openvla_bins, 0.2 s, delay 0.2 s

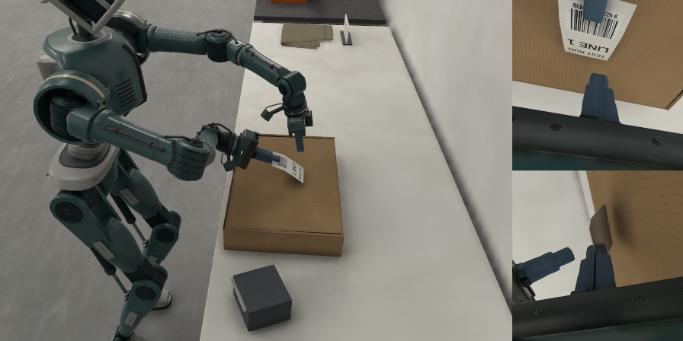R 58 -32 1455, 93 32 16, -35 73 58, 0. L 131 -70 1444, 16 79 60, 7 -61 79, 0. Base. Camera 1811, 1 -79 -61

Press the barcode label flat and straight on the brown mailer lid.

128 130 130 128 126 131 0 128 131 128 128 128 128 0 128 128 128
